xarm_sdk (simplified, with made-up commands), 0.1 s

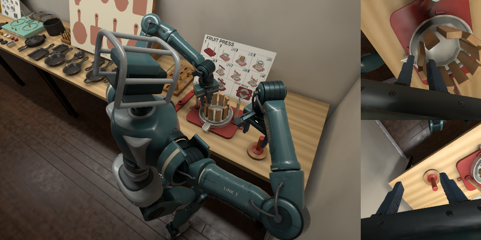R 288 -299 294, 1 1 -100, 0 100 1, 69. L 365 41 146, 1 0 -100, 96 -28 1, 26. Base. Camera -122 -503 896, 33 55 -77, 80 -59 -8
right.set_servo_cartesian([287.6, -299.0, 293.5, 179.4, 0.4, -179.8])
right.set_gripper_position(530)
left.set_servo_cartesian([365.4, 40.8, 145.6, 179.4, -0.4, 73.9])
left.set_gripper_position(199)
base.move(0.0, 0.0, 0.0)

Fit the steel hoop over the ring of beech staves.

right.set_servo_cartesian([287.7, -298.8, 293.5, 179.4, 0.4, -179.8])
left.set_servo_cartesian([366.8, 41.2, 181.5, 179.4, -0.4, 74.0])
base.move(-0.1, -0.1, 0.0)
